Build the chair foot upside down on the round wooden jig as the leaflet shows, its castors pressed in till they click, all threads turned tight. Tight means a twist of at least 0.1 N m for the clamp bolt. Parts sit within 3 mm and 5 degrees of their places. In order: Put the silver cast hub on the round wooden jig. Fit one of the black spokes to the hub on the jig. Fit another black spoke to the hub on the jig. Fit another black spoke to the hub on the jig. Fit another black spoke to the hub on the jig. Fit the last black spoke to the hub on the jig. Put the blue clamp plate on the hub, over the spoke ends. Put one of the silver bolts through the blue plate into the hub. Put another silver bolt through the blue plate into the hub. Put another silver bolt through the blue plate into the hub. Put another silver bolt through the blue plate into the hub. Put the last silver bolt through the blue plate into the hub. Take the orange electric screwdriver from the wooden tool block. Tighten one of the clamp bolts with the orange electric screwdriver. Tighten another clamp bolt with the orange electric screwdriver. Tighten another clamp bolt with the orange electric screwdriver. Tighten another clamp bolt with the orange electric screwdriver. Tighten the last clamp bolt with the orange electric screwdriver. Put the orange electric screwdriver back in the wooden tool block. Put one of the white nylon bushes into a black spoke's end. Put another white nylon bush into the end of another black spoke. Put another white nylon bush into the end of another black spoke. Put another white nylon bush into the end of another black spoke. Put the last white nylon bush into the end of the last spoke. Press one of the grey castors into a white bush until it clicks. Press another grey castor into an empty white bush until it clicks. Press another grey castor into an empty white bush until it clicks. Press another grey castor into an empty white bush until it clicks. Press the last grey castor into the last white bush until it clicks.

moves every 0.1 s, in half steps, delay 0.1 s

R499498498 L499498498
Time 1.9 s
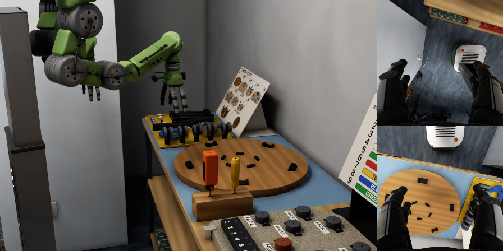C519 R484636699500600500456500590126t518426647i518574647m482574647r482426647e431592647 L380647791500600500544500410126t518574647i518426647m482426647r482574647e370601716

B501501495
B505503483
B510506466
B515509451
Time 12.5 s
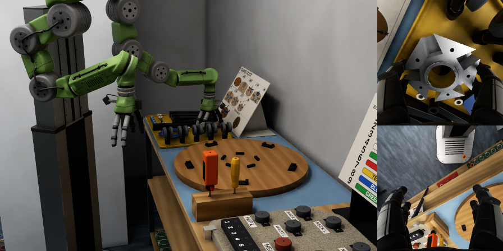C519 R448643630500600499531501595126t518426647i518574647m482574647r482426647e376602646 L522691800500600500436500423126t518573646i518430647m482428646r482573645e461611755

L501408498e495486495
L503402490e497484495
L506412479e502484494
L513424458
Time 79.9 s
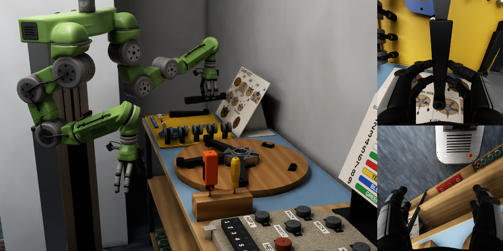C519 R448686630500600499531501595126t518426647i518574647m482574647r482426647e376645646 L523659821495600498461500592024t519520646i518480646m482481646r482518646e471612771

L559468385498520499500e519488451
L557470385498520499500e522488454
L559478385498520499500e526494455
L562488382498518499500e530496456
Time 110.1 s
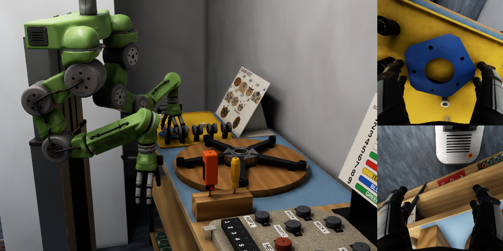C519 R466686609500600499513501599126t518426647i518574647m482574647r482426647e392645612 L478695790501600500447500585126t518580643i518421644m482420643r482580643e440642723

Lt500489502i500508502m500507502r500489503
Lt500496500i500502501m500501500r500496501
Lt500500501i500510503m500509503r500496502
Lt500494503i500522506m500521506r500487505
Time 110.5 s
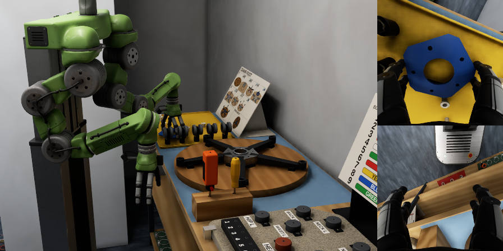C519 R466686609500600499513501599126t518426647i518574647m482574647r482426647e392645612 L477695790501600500447500585126t518572645i518425645m482425645r482573645e440642723

Lt500486505i500532507m500531507r500476507
Lt500483505i500528506m500527506r500472507
Lt499482505i500526505m500525505
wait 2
L498480499
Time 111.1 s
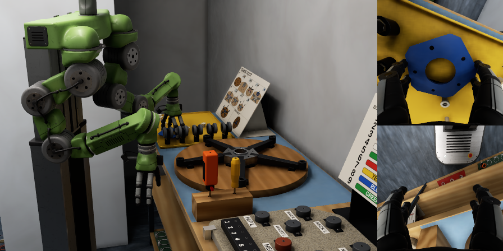C519 R466686609500600500513501599126t518426647i518574647m482574647r482426647e392645612 L478695790501600500447500585126t520574646i518430647m482430647r482574646e440642723

L500460500
L506436502
Re500498500 L512424501e512484518
L534426503
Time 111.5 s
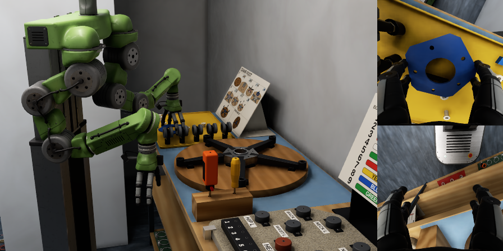C519 R466686609500600499513501599126t518426647i518574647m482574647r482426647e392645612 L478688791501600500447500585126t520574646i518430647m482430647r482574646e441639724

L561434504
L590442497499500502500
L609448487501500502500
L619456473
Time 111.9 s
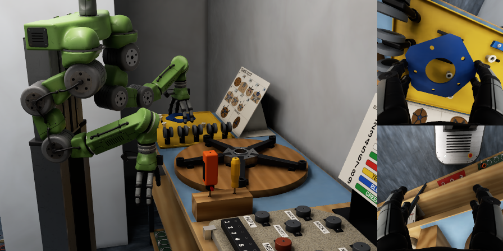C519 R466686609500600499513501599126t518426647i518574647m482574647r482426647e392645612 L490674791500600500447500585126t520574646i518430647m482430647r482574646e447632730

L620462461
L617470448502500499500t497482505i501525505m501524505r501472507
R499500498 L614474437i501525505m501524505r501472507
L607478423i501525505m501524505r501472507
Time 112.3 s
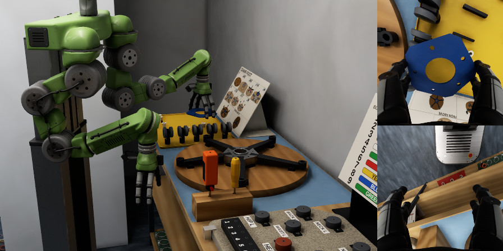C519 R466686609500600499513501599126t518426647i518574647m482574647r482426647e392645612 L516666783498600502447498585126t520574646i518430647m482430647r482574646e460624733

L599482412501500498500i501526505m501525505r501473506
L589486403i502526505m502525505r502473506
L581488397502500499500i502526505m502525505r502473506
L570492390i502526505m502525505r502473506
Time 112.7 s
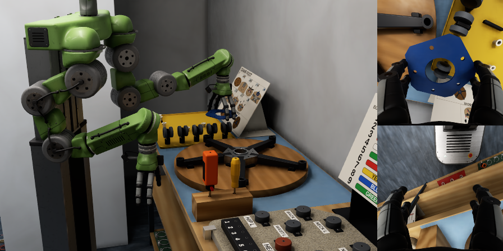C519 R466686609500600499513501599126t518426647i518574647m482574647r482426647e392645612 L537663765498600502446497584126t519574646i518429647m482429647r482574646e472619729

L561494384i502526505m502525505r502473506
L549498376500500500500i502526505m502525505r502473506
L537500373i502526505m502525505r502473506
L526504370i502526505m502525505r502473506
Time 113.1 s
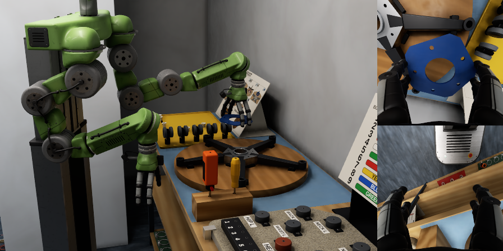C519 R466686609500600499513501599126t518426647i518574647m482574647r482426647e392645612 L552663736497600504446495584126t519574646i518429647m482429647r482574646e480615717

L514510369500502500500i502526505m502525505r502473506
L502518374i502526505m502525505r502473506
L492524380i502526505m502525505r502473506
L485530399i502526505m502525505r502473506
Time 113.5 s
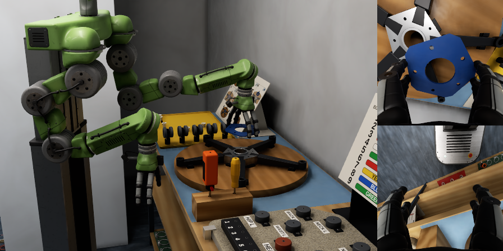C519 R466686609500600499513501599126t518426647i518574647m482574647r482426647e392645612 L555666712497600505447494585126t519574646i518429647m482429647r482574646e480615709

L483536423500500500500i502526505m502525505r502473506
L485540453i502526505m502525505r502473506
L490538477i502526505m502525505r502473506
L493522494i502526505m502525505r502473506
